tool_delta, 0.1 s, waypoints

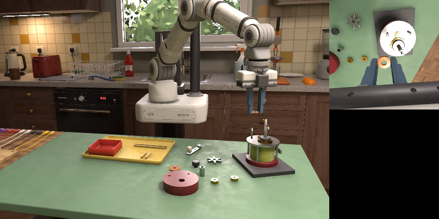R 277 239 939, 0 100 0, 99 0 17, 24. Base. Camera 438, -1 24 97, 100 2 0

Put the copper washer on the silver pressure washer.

R501535510500501500476 B500500500
